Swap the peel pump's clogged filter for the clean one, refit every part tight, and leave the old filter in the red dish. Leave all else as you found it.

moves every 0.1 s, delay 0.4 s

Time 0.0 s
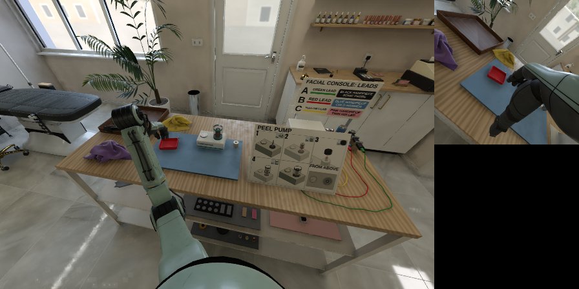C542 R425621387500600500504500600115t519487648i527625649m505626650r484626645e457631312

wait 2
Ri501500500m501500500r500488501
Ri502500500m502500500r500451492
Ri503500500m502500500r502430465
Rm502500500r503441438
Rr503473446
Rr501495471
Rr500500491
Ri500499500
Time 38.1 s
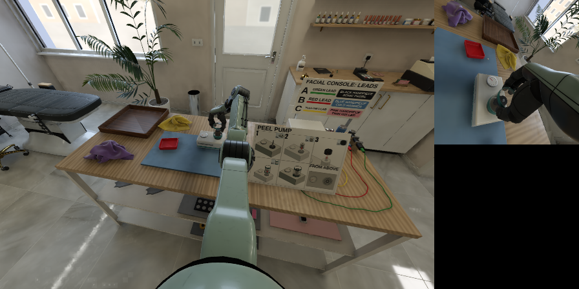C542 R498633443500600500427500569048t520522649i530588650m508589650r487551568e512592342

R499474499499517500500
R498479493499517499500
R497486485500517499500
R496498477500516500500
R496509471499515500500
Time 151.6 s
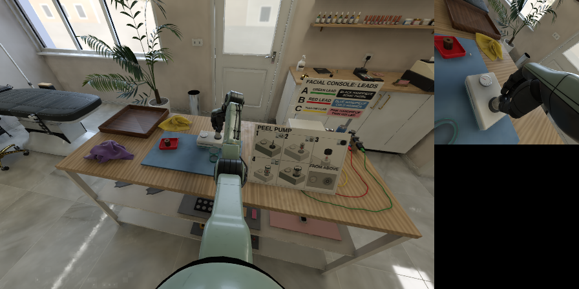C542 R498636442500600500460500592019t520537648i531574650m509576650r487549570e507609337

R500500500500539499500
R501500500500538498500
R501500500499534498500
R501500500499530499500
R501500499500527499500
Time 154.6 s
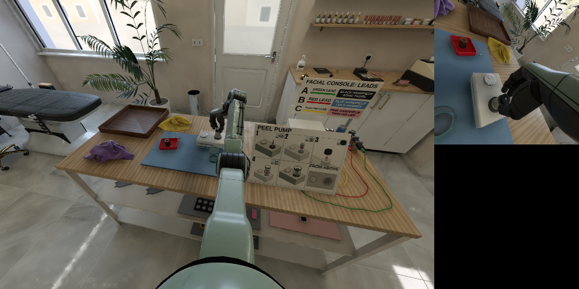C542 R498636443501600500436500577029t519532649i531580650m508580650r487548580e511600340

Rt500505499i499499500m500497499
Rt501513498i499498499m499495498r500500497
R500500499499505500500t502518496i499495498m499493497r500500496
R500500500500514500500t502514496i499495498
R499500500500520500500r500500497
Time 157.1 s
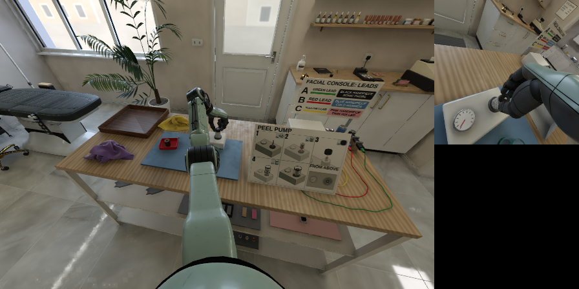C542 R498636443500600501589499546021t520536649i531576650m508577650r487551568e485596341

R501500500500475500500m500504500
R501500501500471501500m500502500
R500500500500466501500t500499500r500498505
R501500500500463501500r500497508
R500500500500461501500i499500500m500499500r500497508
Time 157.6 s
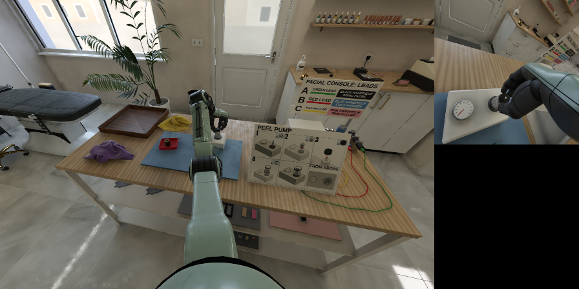C542 R498636442501600500572500569028t520533649i531579650m508580650r487551568e487605338

R500499500500461501500r500499506
R501499500500462501500r500500504
R501499501501463501500
R501500500500465502500r500500502
R501500500500469502500
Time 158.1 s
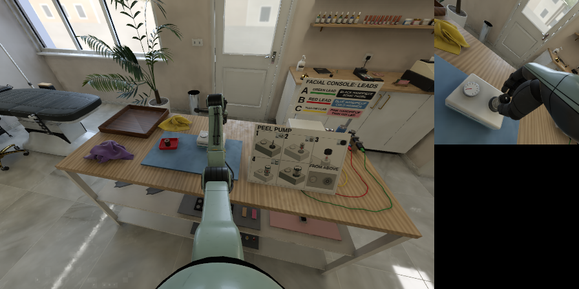C542 R498636442501600499513500599030t520531649i531581650m508581650r487548576e497615334

R500499500500472501500
R500499500500474501500
R500498500500479501500t500503500i500497500m500496500
R501499500500487501500t500505500i500495500m500494500
R500500500500494501500i500495500m500494499
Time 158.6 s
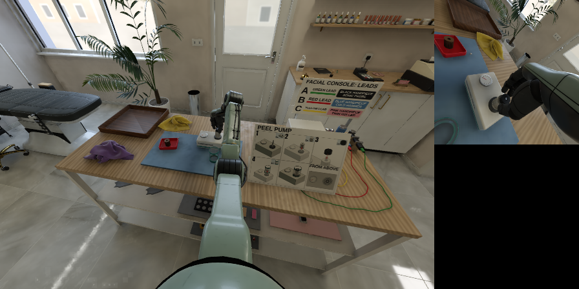C542 R498636443501600500450500587030t520531649i530581650m508581650r487548580e508608337

Rt499500500i500495500m500494499
Ri500495500m500499499
Ri500495500
Rt500504499i500499499m500498499
Rt501510498i500498499m500495499r500501498
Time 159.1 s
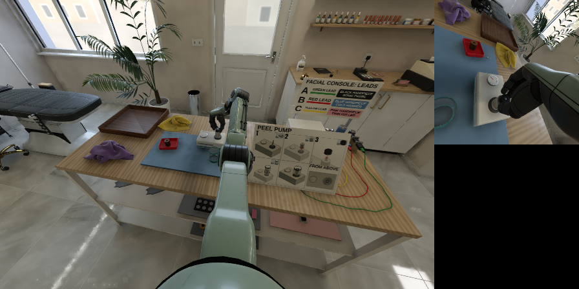C542 R498636443500600500428500570023t520534649i530576650m508576650r487548580e512595341

Rt501513497i499496498m500493498r500500496
R501500499
Ri499495498r500500496
Rr500500497
Rr500500497
Rm499493497r500501497
R501500500500501500500t501513497i499493499m499491497r500501497
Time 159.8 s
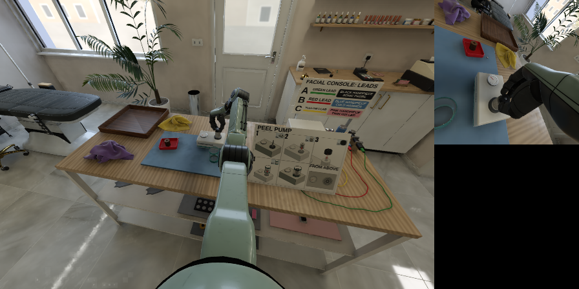C542 R498636442500600500428499570020t520535649i531573650m508575650r487548575e512596341

R501500500500509500500t501515496i499493498r500501497
R501500500500518500500t501513497i499494498m500492497r500501497
R500500500500522500500t501514496i499493497
R500500500500523500500m500491496r500501498
R501500499499528499500r500502499
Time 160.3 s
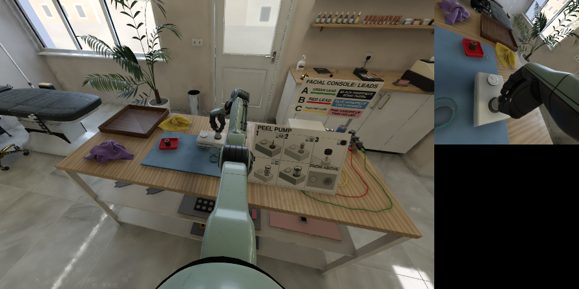C542 R498636443500600500430500571019t520536649i531574650m508575650r487549571e512596341

R500500499499534499500
R500500500500536500500
R500500499500538500500
R501501499500539499500
R501501499499538499500
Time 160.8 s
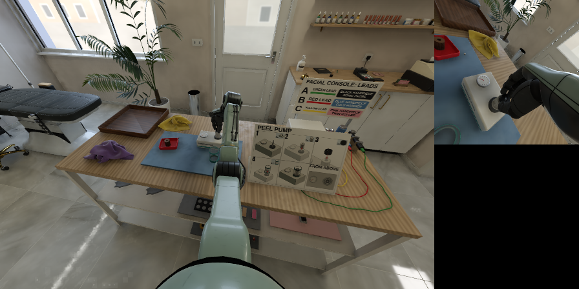C542 R498636442500600500470500596019t521536648i531574649m508575650r487552568e507610336

R500500499499539499500
R500500500499538499500
R501500499499533499500
R501500499499529499500t498514496i498492498
R501500499499527499500
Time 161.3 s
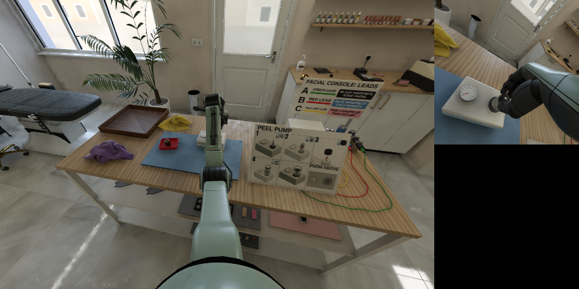C542 R498636443499600500542500591019t521536648i531574649m508575650r487552568e496615334

R500500499500521499500t499507498i499496499m500496499
R501500498500512499500t501500500i501500500m500501500
R501500498t501500500i500501500
R500500499499499500500t501500500i500501500m500501500
R500501499499491500500t499500500i500501500m500501500
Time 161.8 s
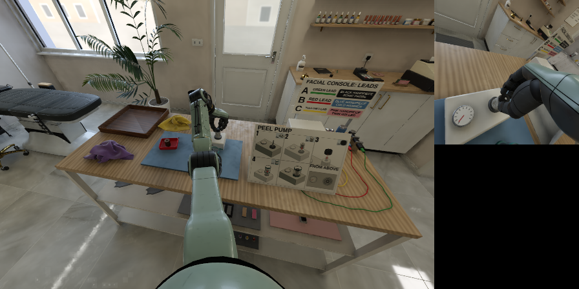C542 R498636443499600500585500553019t521536648i531574650m508574650r487552568e487601339

R500501500499482500500t499499500i500501500m500501500
R500500500500477500500t499497500i500503500m500503500
R500500500500475501500i499503499
R500500500500471501500r500500501
R500500500500466500500t499500500i500502500m500502500r500498505
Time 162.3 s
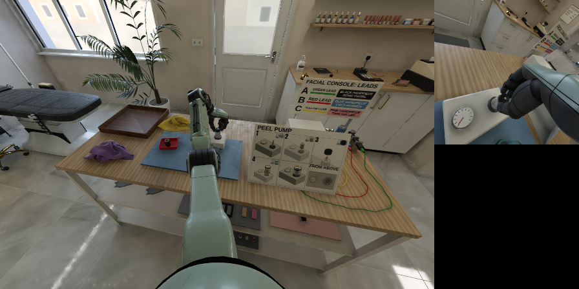C542 R498636442500600500584500555023t522534649i532576650m508576650r487552568e486599340

R501500500500463500500i500501501r500499506
R500500500500461501500t498500500i500501501r500499506
R500500500500461502500r500499506
R501500500500462502500t499500500r500498505
R501499500501462501500r500498504
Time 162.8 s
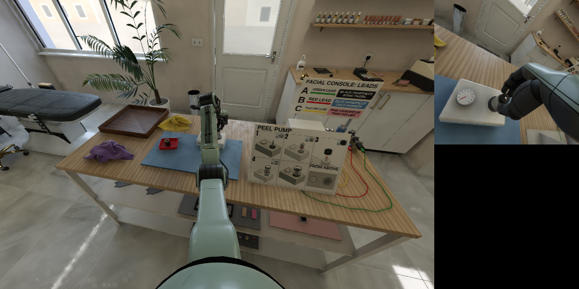C542 R498636442501600499542500591029t521531649i531580649m508580650r487551571e493613335

R500499500500463501500
R500499500500468501500
R500499500500472502500
R500500500500474502500t500501500i500499500
R500499500500480501500t500504500i500495500m500496500
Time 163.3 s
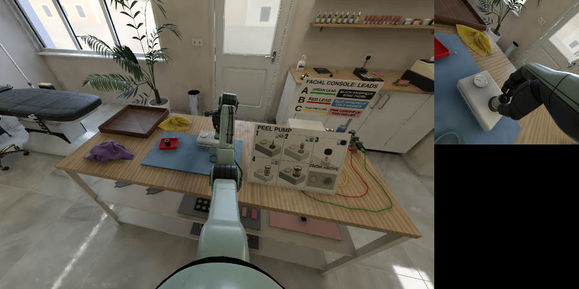C542 R498636442501600500470500596030t520531649i531580650m508580650r487548579e504613335

R500499500500488501500t500506500i500494500m500495500
Ri500494500m500495500
R500499499500499500500t500502500i500494500m500499500
R500500499t500504499i499497499m500498499
Rt501510497i498495498m500495498r500501497
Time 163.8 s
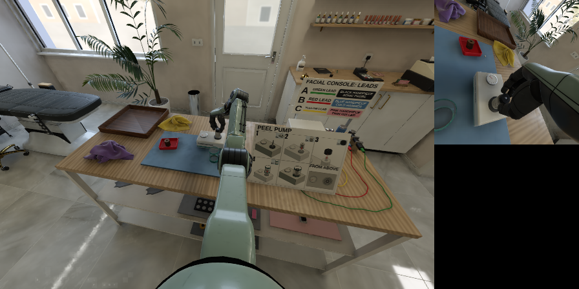C542 R498636442500600500430500572025t520534649i531578650m508578650r487548579e511598340

Rt501514496i498494497m499493497r500500496
R500500500499506500500t501511497i499495498m500494498
R500499500500515500500t501510497r500500497
R500499500500521500500m500495498r500500497
R500499500500523500500i499494498r500500497
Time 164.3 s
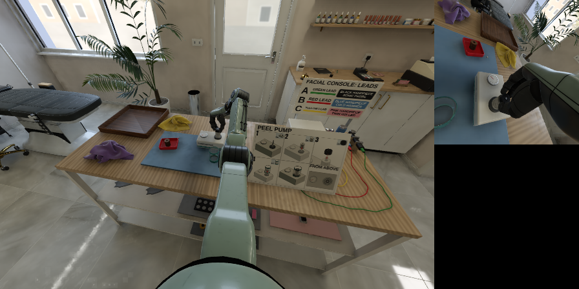C542 R498636442500600500429500570020t520536649i531575650m508577650r487549578e512596341

R500499500500525500500t501513496i499493498m499493497r500501497
R500499500500530500500t501514496i499492498r500501497
R500499500500535499500r500501497
R500500500500537499500r500501497
R500500500500538499500
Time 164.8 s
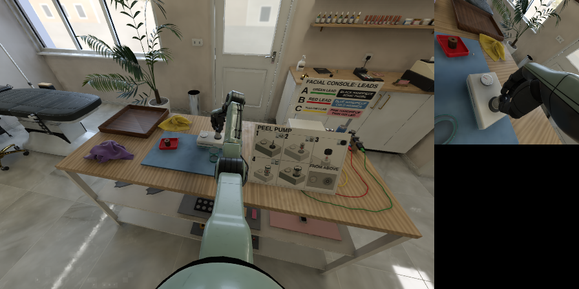C542 R498636442500600500455500589020t520536648i531575650m508576650r487548573e509607337

R500499500499539499500
R500500500499538499500r500502499
R500500499500538499500
R501499499500535499500
R501499499500531499500
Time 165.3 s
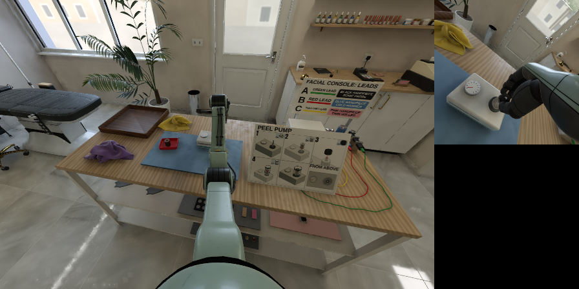C542 R498636442499600500522500598019t519537648i531574650m508576649r487550568e499616334

R501500499499528499500
R501500499499525499500t501509498i499495499m500496499
R501499499500516500500t500502500i500499500m500499500
R501499499500507500500t500499500i500501500m500501500
R501500499499500500500
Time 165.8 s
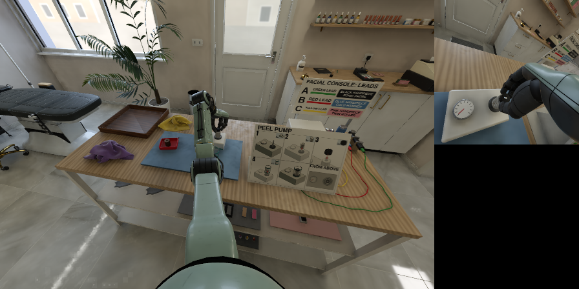C542 R498636442500600501577500564019t519537648i531575650m508575649r487552567e488607337

R500500499499493500500i500501500m500502500
R500500500500484500500t500500499i500501500m500502500
R500500500500477500500t500497500i500503500m500503500
R500501499500475500500
R500500500500472501500
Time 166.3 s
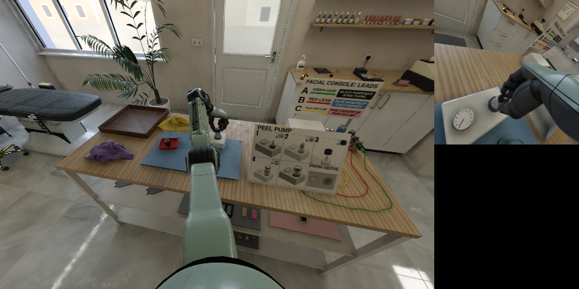C542 R498636442500600500587500549023t520534649i532576650m508576649r487552567e485597341

R500500500500467501500i499502499m500501500r500498505
R501500500500463501500r500496508
R500501500500461501500i499501500m500501500r500497508
R500500500500461501500r500499506
R501499500501462501500r500500504
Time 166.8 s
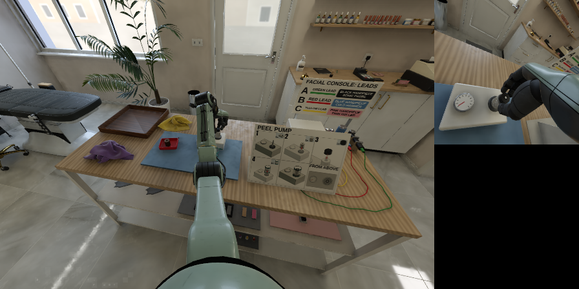C542 R498636442500600500556500583028t520532648i532579650m508579649r487552568e490610336

R501499501501462501500r500500503
R500499501500463501500
R500499500499467502500
R500500500500471502500
R500500500500473501500i500499500m501501500
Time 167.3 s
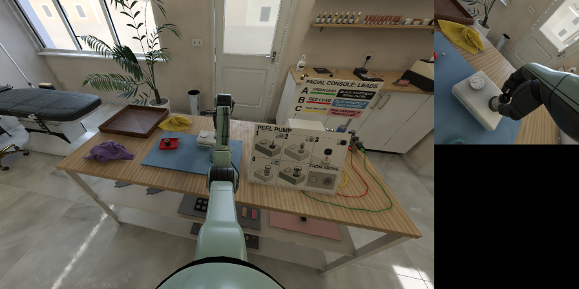C542 R498636442501600500486500599030t520532649i531581650m508580649r487549578e502615334

R500499499500480501500t500503500i500496500m501497500
R501498499500489501500t500505500i500495500m500496500
R500500500500495501500i500494500
Rt500504500i500494500m500501500
Rt500501500i500499500m501500500
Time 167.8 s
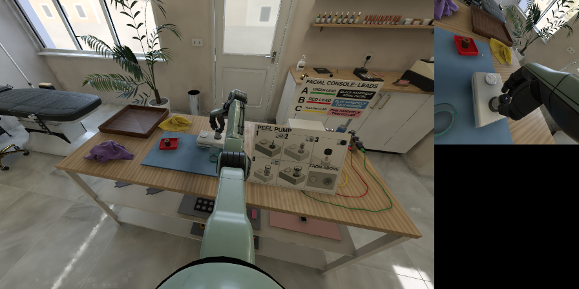C542 R498636443501600500434500575030t520532649i531580650m508581649r487549579e510601339

Rt500507498i499497498m500497499r500500499
Rt501511497i499496498m499495499r500500496
R500500500500506500500t500506498i500497499m499497499
R500500500500516500500t500507498i500496499r500500496
R500500500500521500500t501508498m500497499r500500497
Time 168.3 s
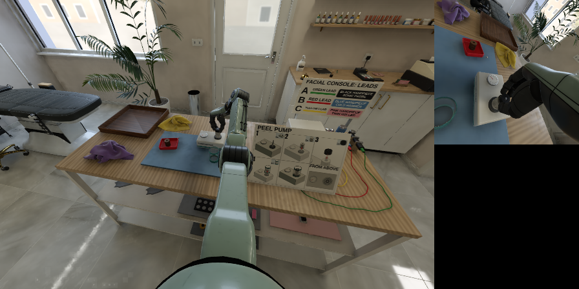C542 R498636443500600501429500570022t520535649i531575651m509578650r487549579e512596341

R500500500500523500500t501510498i499495499m500496499r500500497
R500500500499526500500t502512497i499494498m500495498r500501497
R500500500499531499500t502513496i498493498m500494498r500501497
R500500500500535499500r500501497
R500500500500537499500r500501497
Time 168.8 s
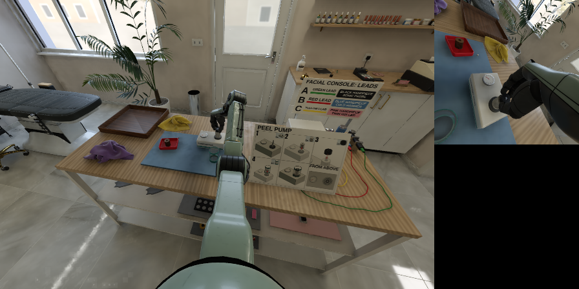C542 R498636442500600500448499585020t519537648i531575650m508577649r487549574e510605338

R500500500500538499500
R501500500500539499500
R501500500500539499500t501512497r500501499
R501500500499538499500
R501500500499534499500
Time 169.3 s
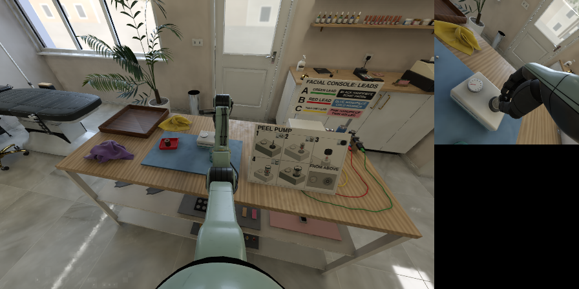C542 R498636442499600500516500599019t520537648i531575650m508576649r487550569e499616334

R501500499500530499500
R501500499500527499500
R501500499500524500500t500509498i499495499m500497499
R501500499500515500500t500502500i500499500m500499500
R501500499499507500500t500499500i500501500m500501500
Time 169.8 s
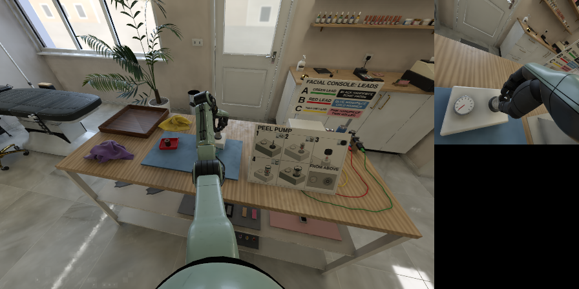C542 R498636443500600500571500571019t520537648i531575650m508576649r487551568e490609337

R501500499499500500500
R501500499500493500500i500501500m500501500
R500501499500484500500t499500500i500501500m500502500
R500501500500477500500t499498500i500503500m500503500
R501500500500474500500m500502500
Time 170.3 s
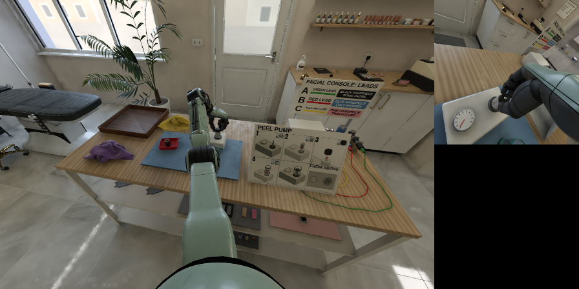C542 R498636443500600500589500546022t521535649i531576650m508576649r487551568e485596341

R500500500500471501500
R499500500500467501500i500502500m500501500r500499503
R500500500500463500500r500498507
R500500500500461501500r500497508
R501500500500461501500r500499507
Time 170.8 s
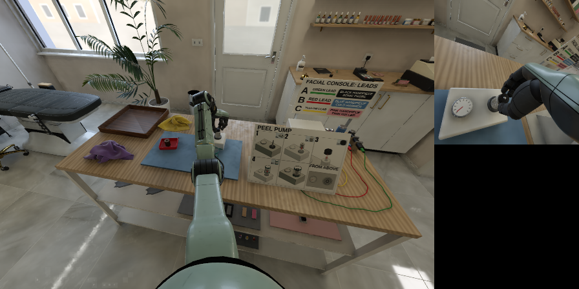C542 R498636442500600500566500575027t520533649i531579650m508579649r487551568e489608337

R501499500500461501500t499499500m500501501r500500505
R500499500500461501500r500500503
R500499500500463502500
R500500500500467502500r500500501
R500499500500471502500
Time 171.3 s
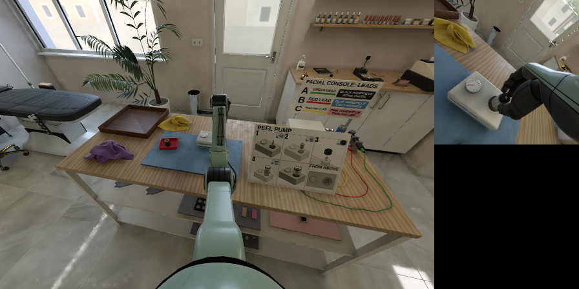C542 R498636442501600500501500600029t520532649i531581650m508580649r487549577e499615334

R500499500500473501500i500499500m500499500
R499499500500479501500t500504500i500495500m500495500
R500499500500488501500t500505500i500494500m500494500
R500499500500495501500t500505500i500494500m500494500
Rt500504500i500494499m500499499
